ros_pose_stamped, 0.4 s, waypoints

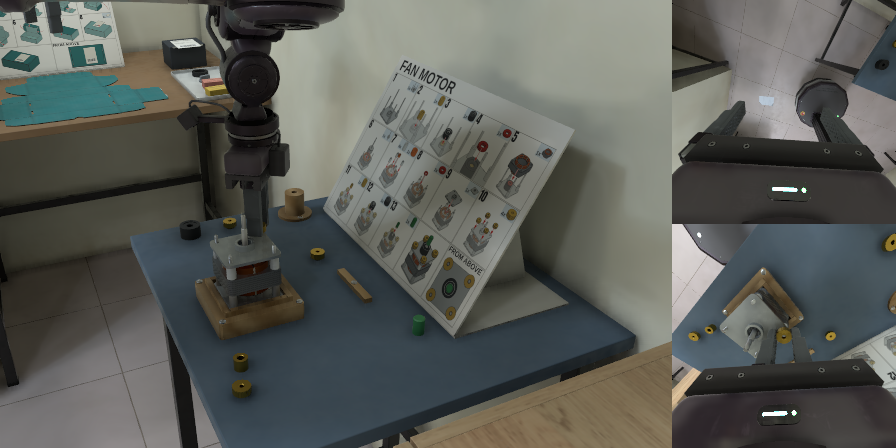R 452 -139 112, 0 0 -100, 77 64 0, 21. L 402 425 309, 0 0 -100, 0 -100 0, 110. Base. Camera -24 -851 546, 58 67 -46, 76 -66 0
right_pose: {position: {x: 0.4523, y: -0.1388, z: 0.1120}, orientation: {x: 0.426, y: 0.905, z: -0.001, w: 0.001}}
right_gripper: {position: 0.0210}
left_pose: {position: {x: 0.4018, y: 0.4246, z: 0.3088}, orientation: {x: 1.000, y: 0.000, z: -0.001, w: 0.001}}
left_gripper: {position: 0.1100}
base: {forward: 0.0000, left: 0.0000, turn_left: 0.000}

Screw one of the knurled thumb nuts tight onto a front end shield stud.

right_pose: {position: {x: 0.4513, y: -0.1388, z: 0.1124}, orientation: {x: 0.759, y: 0.651, z: -0.002, w: 0.000}}
right_gripper: {position: 0.0000}
left_pose: {position: {x: 0.4015, y: 0.4248, z: 0.3088}, orientation: {x: 1.000, y: 0.000, z: 0.000, w: 0.002}}
